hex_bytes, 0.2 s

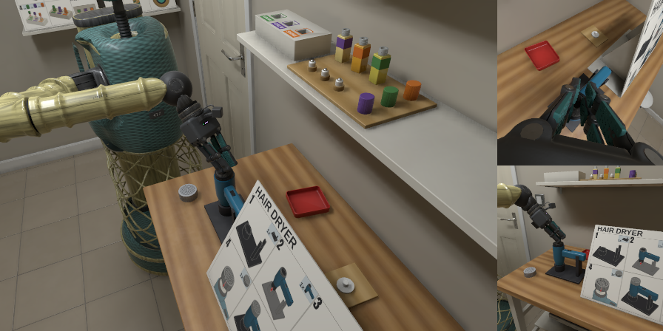R -86 590 722, 50 78 -38, -60 0 -80, 13. Camera 1643, -2 64 77, 100 4 0

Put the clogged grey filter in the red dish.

8278067D1800800800FEE
